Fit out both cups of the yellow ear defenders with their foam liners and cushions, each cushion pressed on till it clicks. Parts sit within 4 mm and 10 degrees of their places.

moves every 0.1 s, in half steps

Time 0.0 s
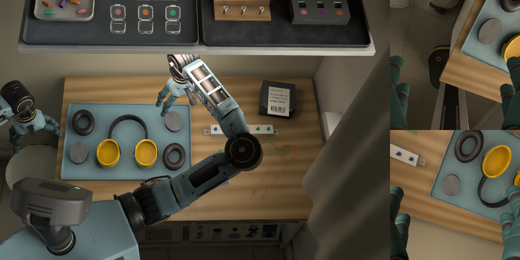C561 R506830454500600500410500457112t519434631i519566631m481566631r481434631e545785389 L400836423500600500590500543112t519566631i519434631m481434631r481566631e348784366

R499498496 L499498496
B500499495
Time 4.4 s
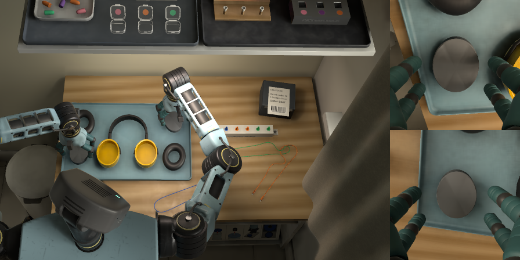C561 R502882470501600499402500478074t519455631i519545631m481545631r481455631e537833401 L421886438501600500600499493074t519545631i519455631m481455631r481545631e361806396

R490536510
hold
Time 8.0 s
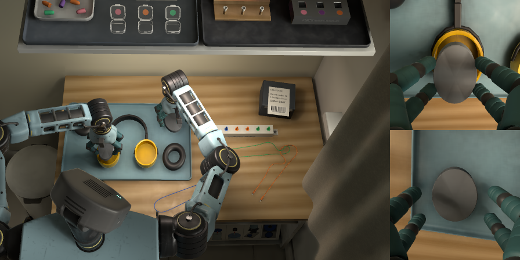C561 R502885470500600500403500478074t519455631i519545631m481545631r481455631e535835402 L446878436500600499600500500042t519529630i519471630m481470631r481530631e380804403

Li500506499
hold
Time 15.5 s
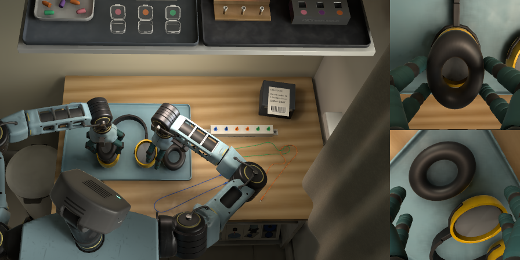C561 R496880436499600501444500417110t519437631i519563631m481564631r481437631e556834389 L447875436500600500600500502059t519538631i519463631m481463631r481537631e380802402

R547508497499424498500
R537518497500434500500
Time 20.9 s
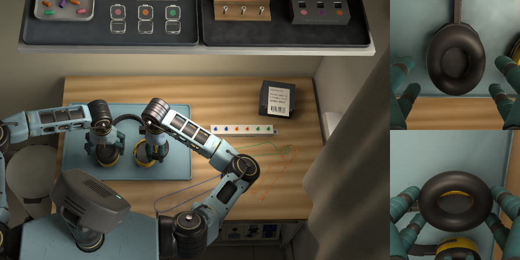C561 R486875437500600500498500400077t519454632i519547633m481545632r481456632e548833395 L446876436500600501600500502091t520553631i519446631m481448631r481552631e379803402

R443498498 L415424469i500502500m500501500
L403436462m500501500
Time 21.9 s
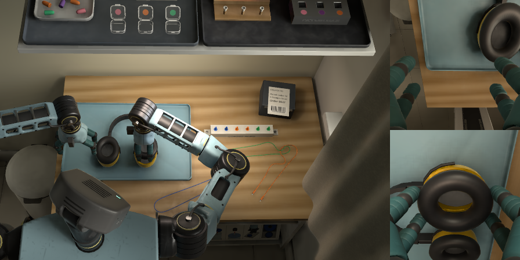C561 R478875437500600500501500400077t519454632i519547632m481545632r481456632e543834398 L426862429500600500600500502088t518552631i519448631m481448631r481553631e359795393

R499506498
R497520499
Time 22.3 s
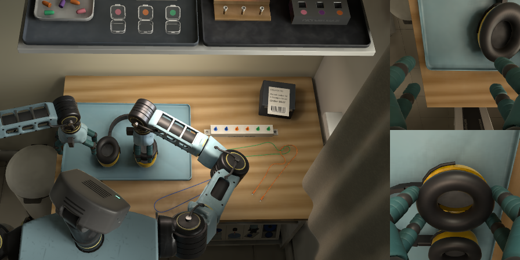C561 R478878437500600500501500400078t519454632i519548632m481545632r481456632e542835398 L426862428500600500600500502088t518552631i519448631m481448631r481553631e359795393

R499528498
R501524497
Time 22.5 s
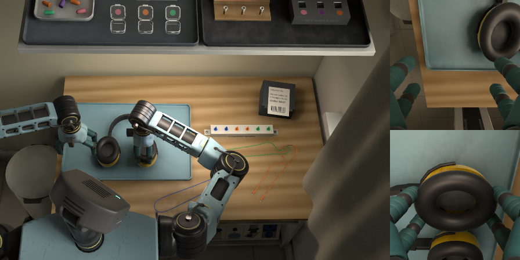C561 R478880437499600500501500400079t519453632i519548632m481546632r481456632e543836398 L426862428500600500600500502088t518552631i519448631m481448631r481553631e359795393

R501518497
hold
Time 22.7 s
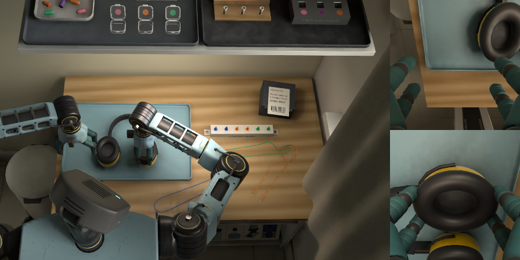C561 R478882437499600500501500400080t519453632i519549632m481547632r481455632e543836397 L426862428500600500600500502088t518552631i519448631m481448631r481553631e359795393

hold
hold
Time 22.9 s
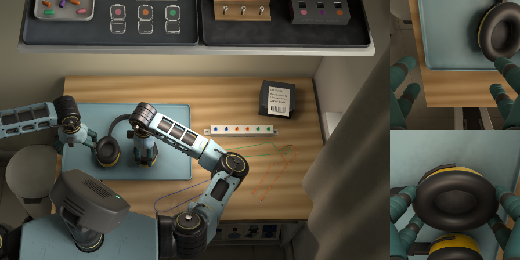C561 R478883437499600500501500400083t520452632i519551632m481548632r481454632e543837397 L426862428500600500600500502088t518552631i519448631m481448631r481553631e359795393

hold
hold
R502500499
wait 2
R502502499t498520500i501470500m501474499r501526498
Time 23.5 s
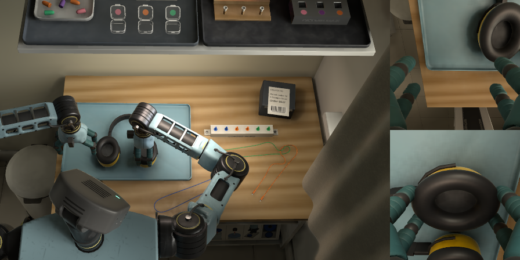C561 R478883437499600500501500400086t520450631i519552631m481549632r481453632e543837397 L426862428500600500600500502088t518552631i519448631m481448631r481553631e359795393

Rt498536496i501446491m501451490r501548489
R502506499t498546491i501433480m501438480r501561479
R503510498i501432479m501438479r501561478
R503516498i501432479m501439479r501560478
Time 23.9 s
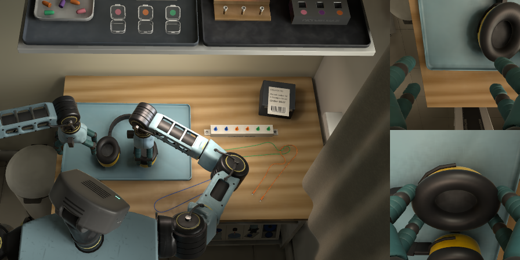C561 R478883437499600500502500400085t522451631i519553631m481548632r481454632e543837397 L426862428500600500600500502088t518552631i519448631m481448631r481553631e359795393

R503522498i501433480m501439479r501560478
R503526498i501433480m501439479r501560478
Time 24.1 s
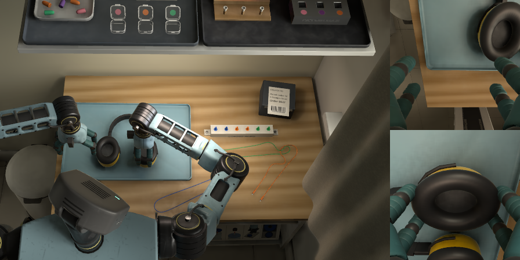C561 R478883437499600500502500400086t522451631i519553631m481548632r481454632e543837397 L425862428500600500600500502088t518552631i519448631m481448631r481553631e359795393

R503530498t497544491m500437478r500561477
R503528498
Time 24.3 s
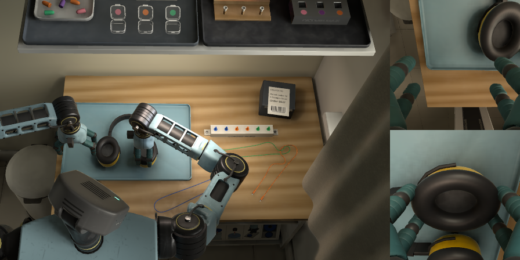C561 R478883437499600500502500400086t522451631i519553631m481548632r481454632e543837397 L425862428500600500600500502088t518552631i519448631m481448631r481553631e359795393

R503526498
R503518498 L501500502
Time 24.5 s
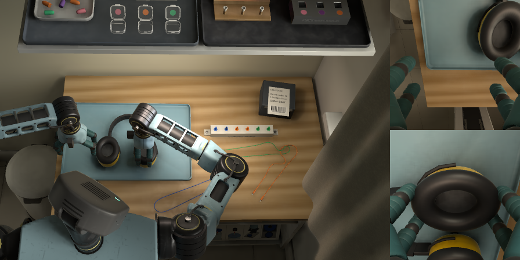C561 R478883437499600500502500400086t522451631i519553631m481548632r481454632e543837397 L425862428500600500600500502088t518552631i519448631m481448631r481553631e359795393

R503506498
R503496498
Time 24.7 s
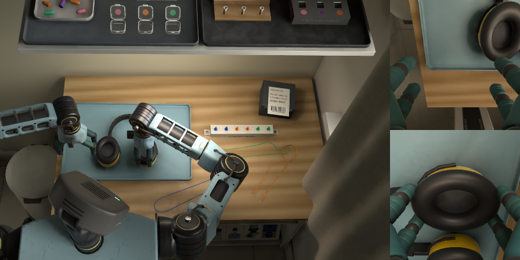C561 R478883437499600500502500400086t522451631i519553631m481548632r481454632e543837397 L425862428500600500600500502088t518552631i519448631m481448631r481553631e359795393

R503488498
R503486498
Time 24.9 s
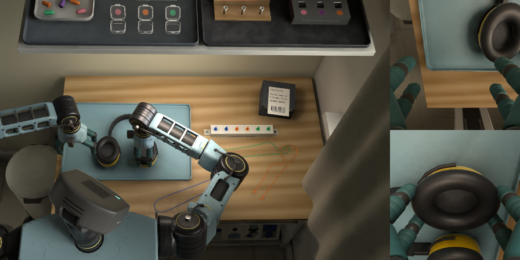C561 R478883437499600500502500400086t522451631i519553631m481548632r481454632e543837397 L425862429500600500600500502088t518552631i519448631m481448631r481553631e359795393

hold
hold
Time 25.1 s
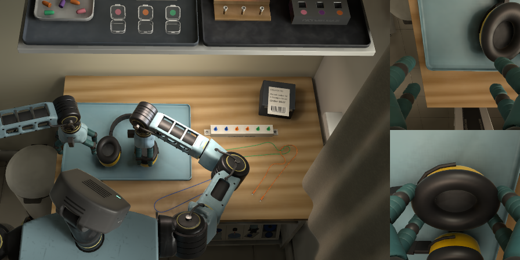C561 R478882437499600500501500400086t522451631i519553631m481547632r481454632e543836397 L426862429500600500600500502088t518552631i519448631m481448631r481553631e359795393

hold
hold
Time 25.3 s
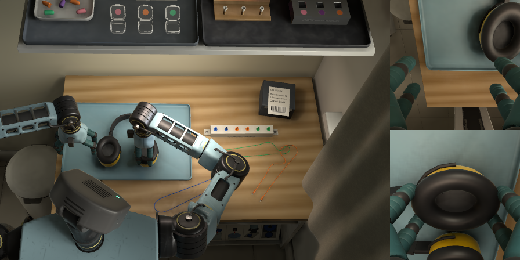C561 R478881437500600500501500400086t522451631i519553631m481547632r481454632e543836397 L426862428500600500600500502088t518552631i519448631m481448631r481553631e359795393

hold
R501502497t498523499i500463498m500465496r500534495
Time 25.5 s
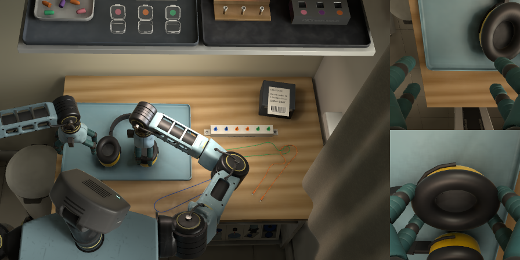C561 R478882437500600500501500400086t522451631i519553631m481547632r481454632e543836397 L426862428500600500600500502088t518552631i519448631m481448631r481553631e359795393

R501508497t500501500i500501500m500501500r500501500
R501508497500500500500t500498500i500502500m500502500r500498500
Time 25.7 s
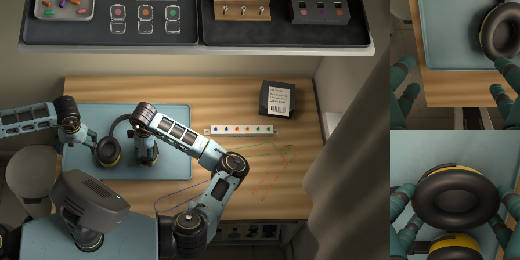C561 R478882437499600500501500400090t523450630i519555631m481550632r481453632e543836397 L426862428500600500600500502088t518552631i519448631m481448631r481553631e359795393

R499498498t500496500i500503500m500504500r500496500
R501472497t499489500i500509500m500510500r500488500
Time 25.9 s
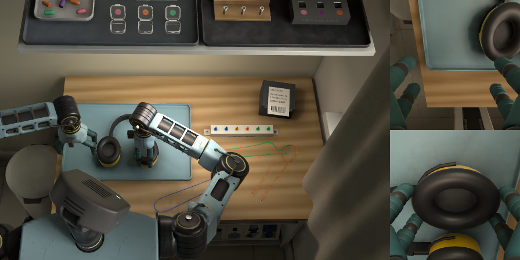C561 R478882437500600500501500400095t523446631i519557631m481552632r481451632e543836397 L426862428500600500600500502088t518552631i519448631m481448631r481553631e359795393

R505446497t498488500i500511500m500513499r500485499
R530426487t496492500i500507500m500509499r500489499
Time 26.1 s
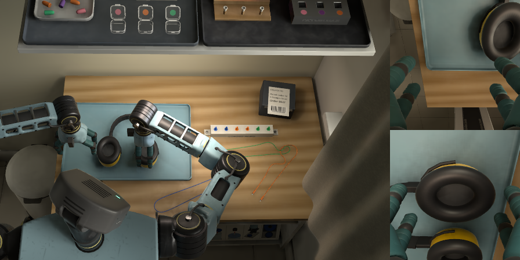C561 R479877437500600500501500400111t522437631i519565631m481560632r481441632e543835398 L426862428500600500600500502088t518552631i519448631m481448631r481553631e359795393

R558418479t497499500i500499500m500504499r500495499e553450485
R588426469i500496500e577446467
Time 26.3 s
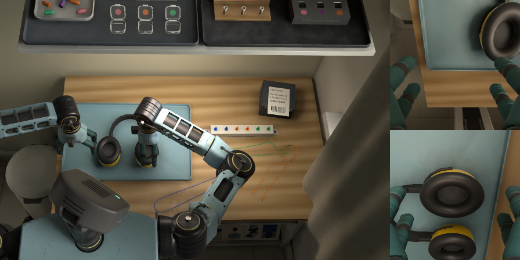C561 R484870435499600500502500400110t519437631i519564631m481562631r481438631e547832397 L425862428500600500600500502088t518552631i519448631m481448631r481553631e359795393

R600436465
R593454465
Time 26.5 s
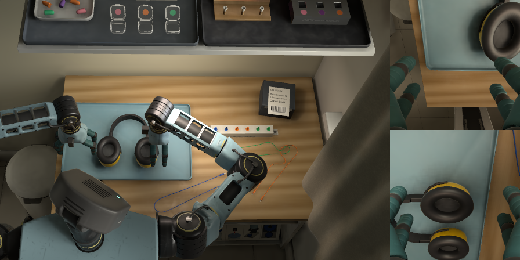C561 R492865432499600501501501400108t519438631i519562631m481562631r481438631e554827393 L426862428500600500600500502088t518552631i519448631m481448631r481553631e359795393

R574466473t499500500
R545480484
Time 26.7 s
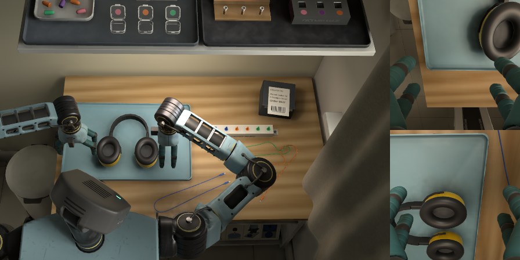C561 R498863430499600500502501400107t519438631i519562631m481562631r481438631e559825389 L426862428500600500600500502088t518552631i519448631m481448631r481553631e359795393

hold
hold
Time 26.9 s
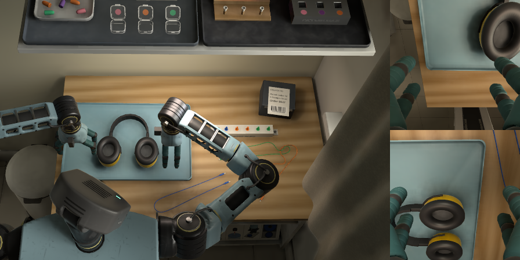C561 R500862430499600500502500400107t518438631i519562631m481562631r481438631e561824387 L426862428500600500600500502088t518552631i519448631m481448631r481553631e359795393

hold
hold
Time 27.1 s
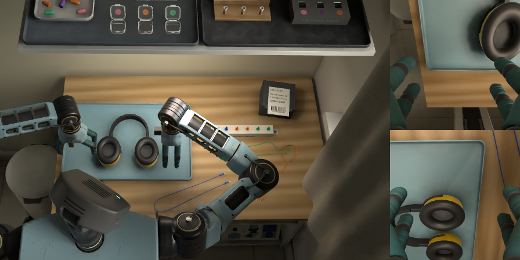C561 R500862430499600500501500400107t518438631i519562631m481562631r481438631e561824387 L426862428500600500600500502088t518552631i519448631m481448631r481553631e359795393

hold
hold
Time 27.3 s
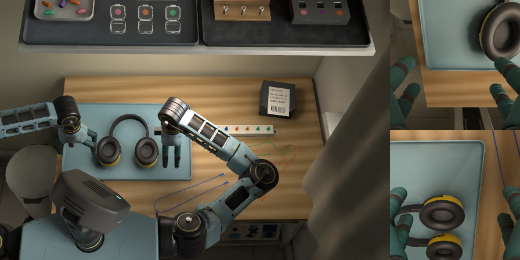C561 R500862430500600500501500400107t518438631i519562631m481562631r481438631e561824387 L426862428500600500600500502088t518552631i519448631m481448631r481553631e359795393

hold
hold
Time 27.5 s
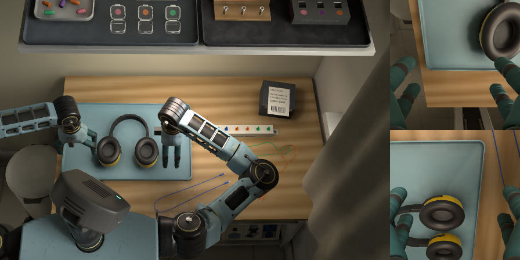C561 R500862430500600500501500400107t518438631i519562631m481562631r481438631e561824387 L426862428500600500600500502088t518552631i519448631m481448631r481553631e359795393

hold
hold
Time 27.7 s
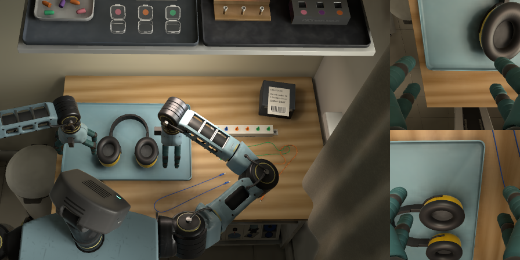C561 R500862430500600500501500400107t518438631i519562631m481562631r481438631e561824387 L426862428500600500600500502088t518552631i519448631m481448631r481553631e359795393

done
